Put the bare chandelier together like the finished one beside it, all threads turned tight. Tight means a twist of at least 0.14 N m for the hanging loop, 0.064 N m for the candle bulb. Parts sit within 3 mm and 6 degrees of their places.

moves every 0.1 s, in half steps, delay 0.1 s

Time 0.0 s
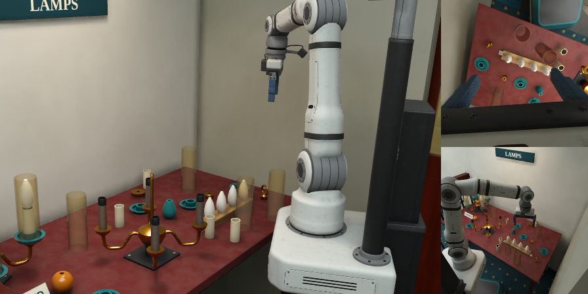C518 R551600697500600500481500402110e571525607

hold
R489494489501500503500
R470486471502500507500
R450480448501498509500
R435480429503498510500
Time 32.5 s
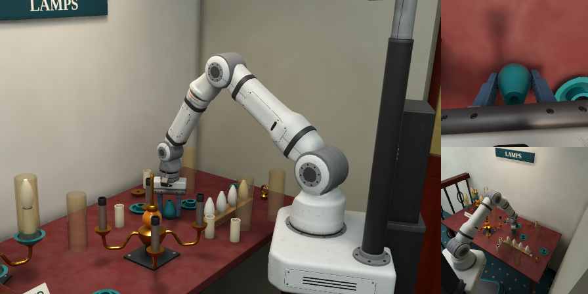C518 R467703680500600500400500502049e510570644

R500498500500500500495
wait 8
R500472500
R501442498
R502414490
R498398482
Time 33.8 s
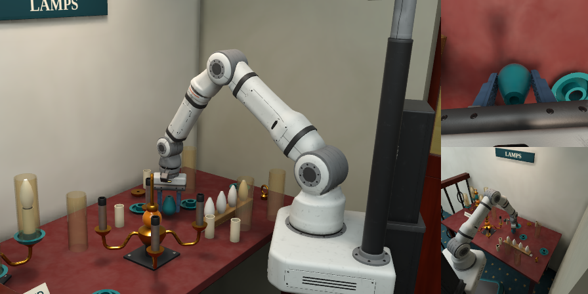C518 R466697680500600500400500502049e512566643

R496392473
R498394463
R497400454
R493404446
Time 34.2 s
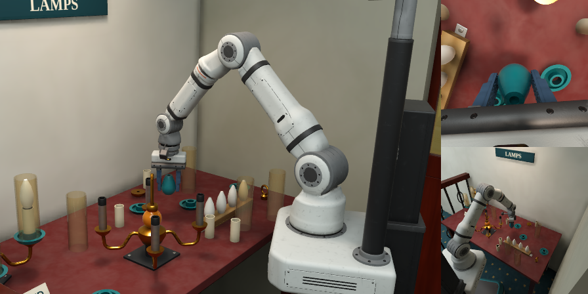C518 R466675674500600500400500502049e519552633

R493410435
R493414431
R493420424
R491426419
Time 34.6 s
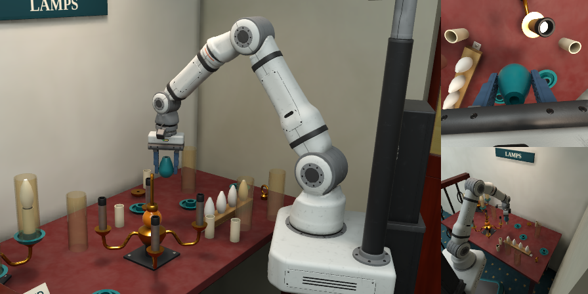C518 R465654659500600500400500502049e529539618

R491432413
R490436410
R491440408
R490446404
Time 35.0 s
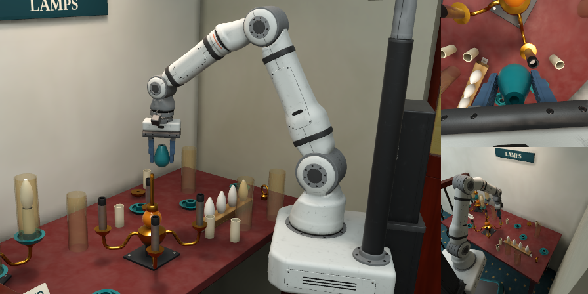C518 R463639640500600500400500502049e537533606

R489454401
R489464403
R491482424
R495498447
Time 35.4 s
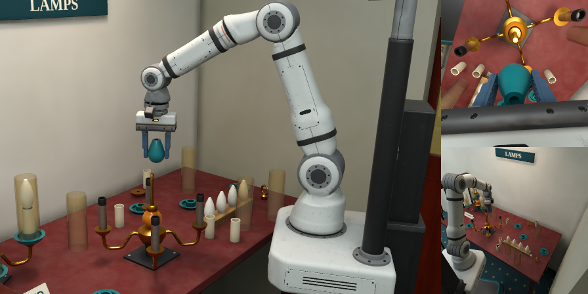C518 R461631620500600500400500502049e541530598

R496502473
hold
R500498500
hold
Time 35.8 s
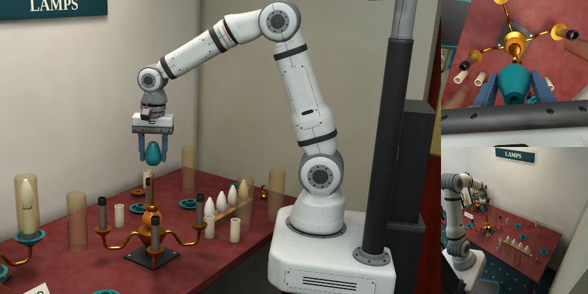C518 R460631615500600500400500502049e541530597

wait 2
R500500500
hold
R500500500
hold
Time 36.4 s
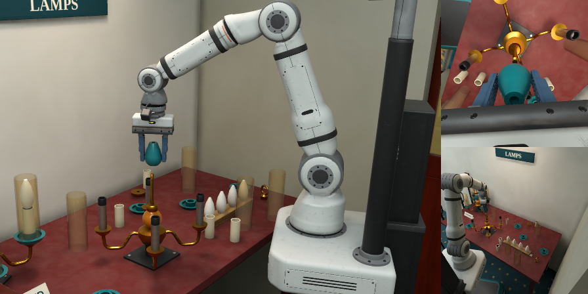C518 R460631615500600500400500502049e541530597

hold
R500508489
R498520482498500499500
R498524484
R500522496
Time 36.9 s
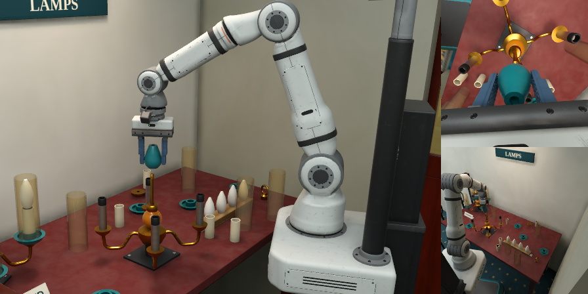C518 R460633613500600499400500501049e540530597

R502522501
R502520501
R500510500
R500502500
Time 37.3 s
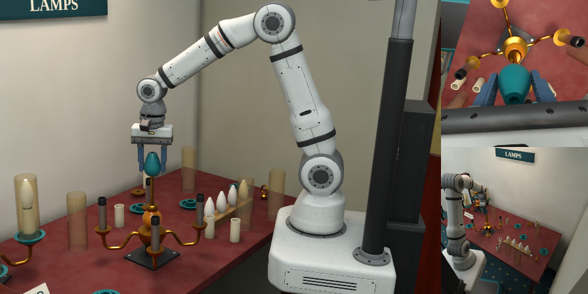C518 R460638612500600499400500502049e538531597

hold
hold
R500520500
R500542500
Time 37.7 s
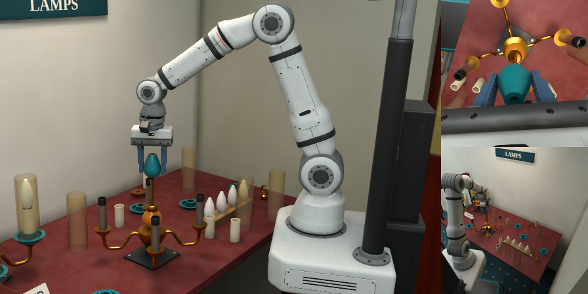C518 R460639612500600499400500502049e537531597

R500558500
R502560501
R502560501
R502556501
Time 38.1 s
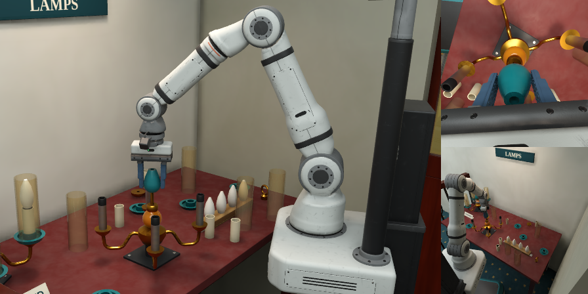C518 R460652612500600499400500502049e531534599

R502544501
R502530501
R502514501
hold
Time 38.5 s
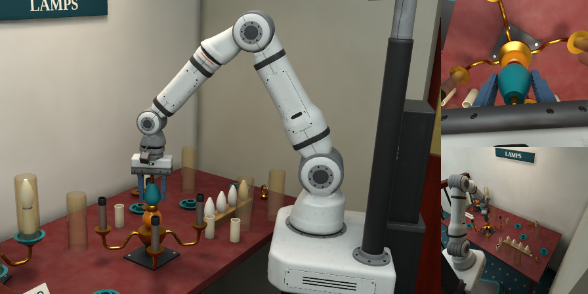C518 R460660612500600499400500502049e525537600

hold
R500498500
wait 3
R500500500500500500515
hold
hold
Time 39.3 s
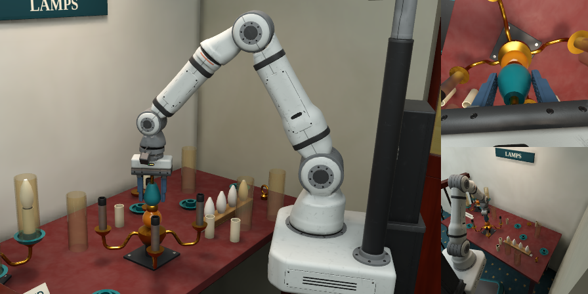C518 R460661612500600499400500502056e525537600

hold
R502492501
R500474504502496501500
R498458516502492501500
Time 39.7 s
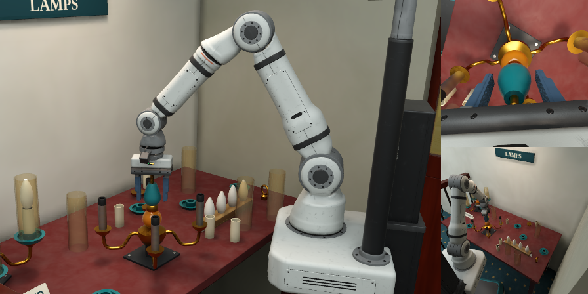C518 R460659612500600499400500501064e526537600

R491456544504486500500
R485468571506482500513
R479486591506480500500
R478502601506478500500
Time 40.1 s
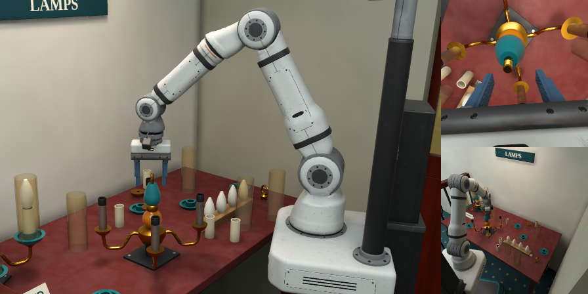C518 R457651626500600503401500488067e528536604

R476512605506478500500
R476518605508478501500
R477522603507480503500
R478526601507480503500
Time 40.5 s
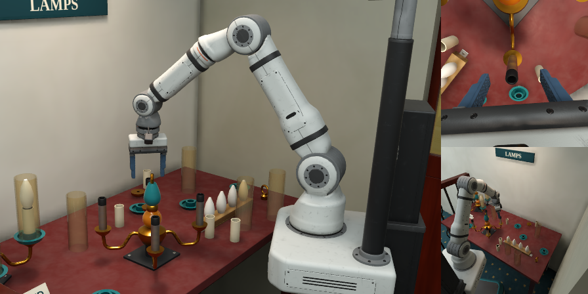C518 R452655648498600507404500473077e522542613

R477530603507480503500
R476532600506482502500
R476534598506482502500
R478536599507482503500
